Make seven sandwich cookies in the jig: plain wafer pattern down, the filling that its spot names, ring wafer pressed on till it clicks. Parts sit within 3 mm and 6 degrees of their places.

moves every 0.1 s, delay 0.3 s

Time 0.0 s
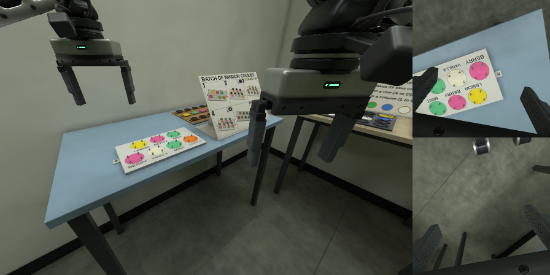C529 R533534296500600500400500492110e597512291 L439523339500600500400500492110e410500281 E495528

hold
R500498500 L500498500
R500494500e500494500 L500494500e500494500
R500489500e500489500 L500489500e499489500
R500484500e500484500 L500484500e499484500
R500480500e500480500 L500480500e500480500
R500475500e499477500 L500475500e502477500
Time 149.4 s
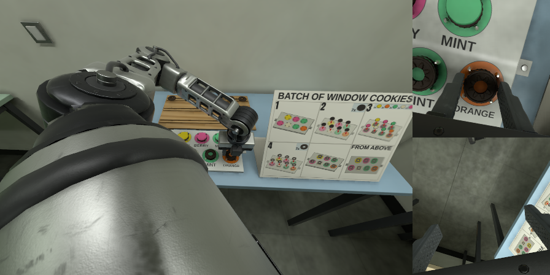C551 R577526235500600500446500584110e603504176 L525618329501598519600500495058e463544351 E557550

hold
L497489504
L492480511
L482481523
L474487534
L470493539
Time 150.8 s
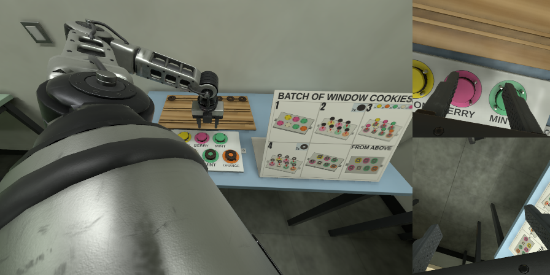C551 R577526235500600500446500584110e603504176 L501610361501598519600500495058e434528343 E557550

L468500541
L469500541e495501498
L469499541
L469499541
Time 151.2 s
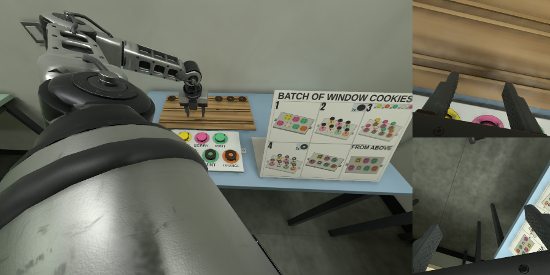C551 R577526235500600500446500584110e603504176 L487610380501598519600500496058e429525339 E557550

L469500540
L469500540
L469501541
L470502541
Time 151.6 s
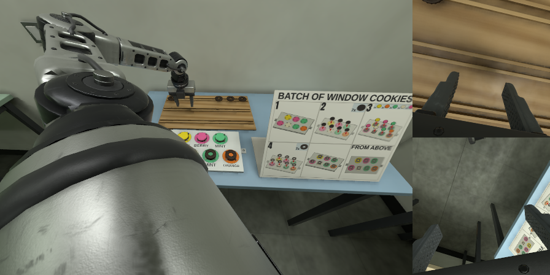C551 R577526235500600500446500584110e603504176 L473610398501598519600500496058e428526339 E557550

L472503538
L478505529
L485508519
L492506510
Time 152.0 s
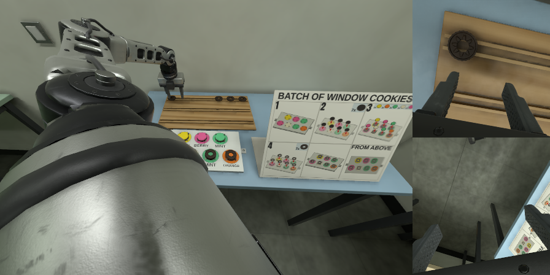C551 R577526235500600500446500584110e603504176 L460610416501598519600500496058e435529343 E557550

hold
hold
hold
L500507500500501500500
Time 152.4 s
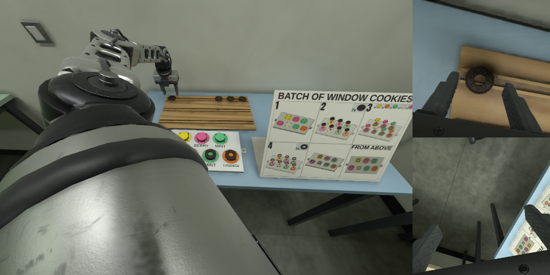C551 R577526235500600500446500584110e603504176 L453613425501598519600500495058e443534347 E557550

L500513500500503500500
L500513500500504500500
L500509500500504500500
L501506500
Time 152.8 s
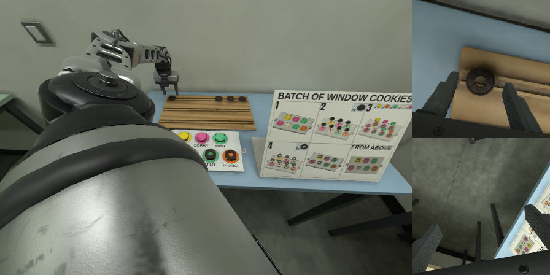C551 R577526235500600500446500584110e603504176 L452614425501598519600500495058e444535348 E557550

L500504500
L500502500
hold
L500500500500500500480
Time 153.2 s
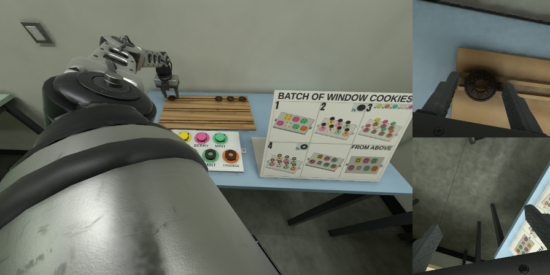C551 R577526235500600500446500584110e603504176 L453618425502598519599500490058e446537348 E557550

hold
hold
hold
hold
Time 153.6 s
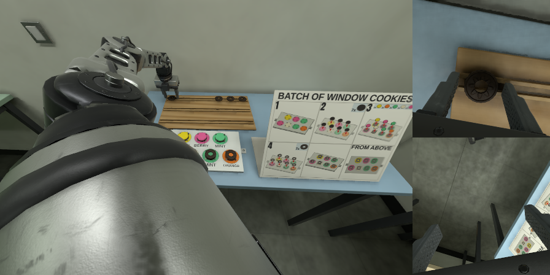C551 R577526235500600500446500584110e603504176 L453619425502598519599500490044e446537348 E557550

hold
L501491497
L501483492500502500500
L502481482500508500500
L505483471500514500500
L506489464500517500500
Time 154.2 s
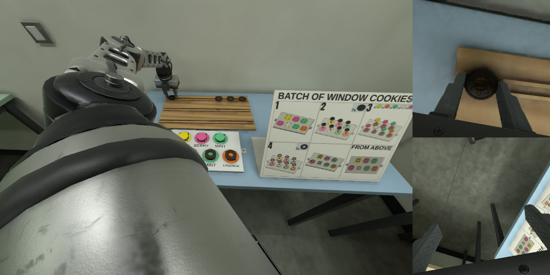C551 R577526235500600500446500584110e603504176 L453617424502598519599500490042e444536348 E557550

L506494460499518499500e468483478
L506498457499518499500
L507500457499518500500
L506501458499518500500
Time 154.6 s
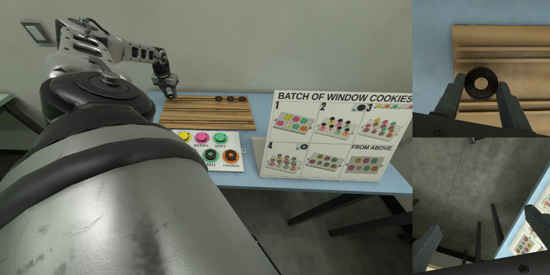C551 R577526235500600500446500584110e603504176 L455610413505598519596501472042e431526341 E557550

L506501458499518500500
L506500458500518500500
L506500458500518500500e485491481
L506501458499518500500
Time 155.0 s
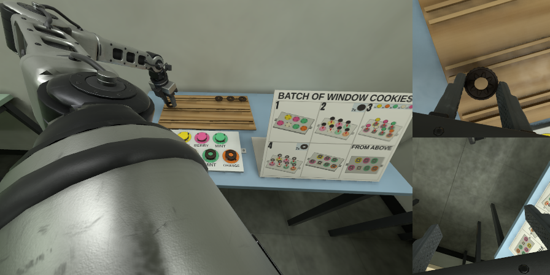C551 R577526235500600500446500584110e603504176 L457610395510598516585500447042e420520332 E557550

L507501458499518499500
L506500458499518500500
L506500458500518500500
L506500458500518500500
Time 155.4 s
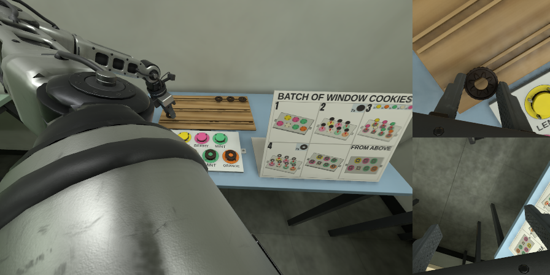C551 R577527235500600500446500584110e603504176 L460610376514598513567501426042e414516324 E557550

L506500458499518500500e494492486
L506501458499518500500e495493487
L506501458499518500500e496492489
L505502460500517500500
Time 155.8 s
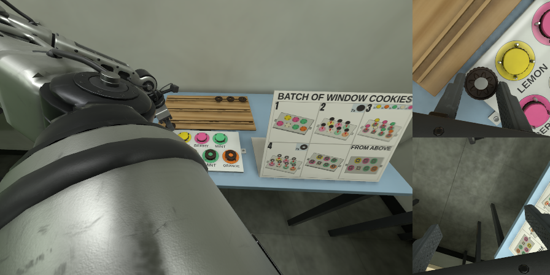C551 R577527235500600500446500584110e603504176 L463610358517598509544501410042e411510317 E557550

L505505464500517500500
L504508474499518500500
L502509484499517500500
L501506492500510500500
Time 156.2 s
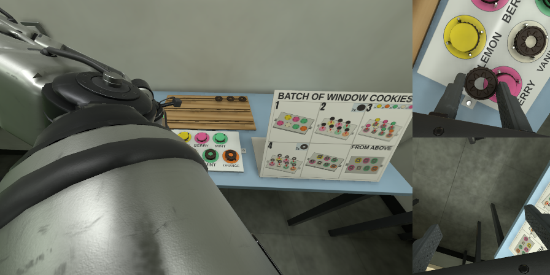C551 R577526235500600500446500584110e603504176 L465610339519598504518501402042e409507312 E557550

L500502497
hold
hold
hold
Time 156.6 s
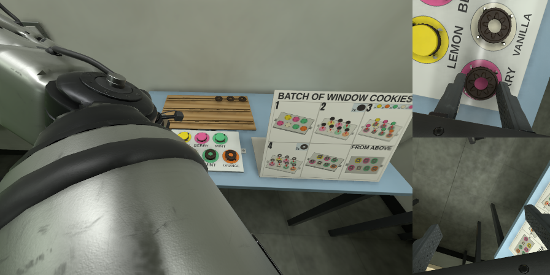C551 R577526235500600500446500584110e603504176 L466613331519598499496500400042e410506314 E557550

hold
L500503501
L499505501
L499506500
L500505500
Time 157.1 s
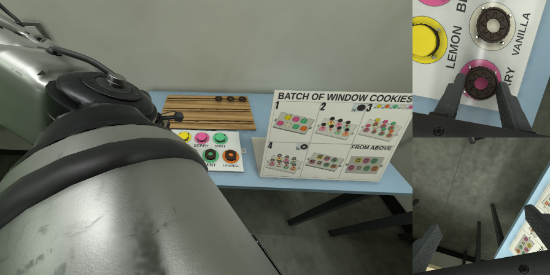C551 R577526235500600500446500584110e603504176 L466614331519598500496500400042e410506314 E557550

L501505500
L500504500
L500503500
L500503500
